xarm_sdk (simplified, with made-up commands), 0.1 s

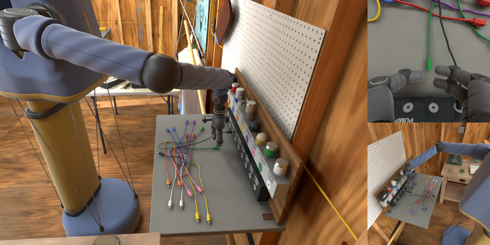R 795 68 56, 4 2 -100, -28 96 1, 20, tips 0 -22 159, 15 21 160, -15 21 160. Base. Camera 874 -969 837, -21 81 -54, 97 26 1
arm.set_servo_cartesian([795.0, 67.6, 55.7, 179.5, 2.5, -163.9])
arm.set_gripper_position(114)
arm.move_thumb(0.0, -22.0, 159.2)
arm.move_index(15.2, 21.2, 160.2)
arm.move_middle(-15.2, 20.5, 160.3)
base.move(0.0, 0.0, 0.0)

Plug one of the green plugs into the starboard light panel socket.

arm.set_servo_cartesian([794.8, 67.9, 54.4, 179.5, 2.6, -163.7])
arm.set_gripper_position(112)
arm.move_thumb(0.0, -22.3, 159.1)
arm.move_index(15.2, 21.3, 160.2)
arm.move_middle(-15.2, 20.6, 160.3)
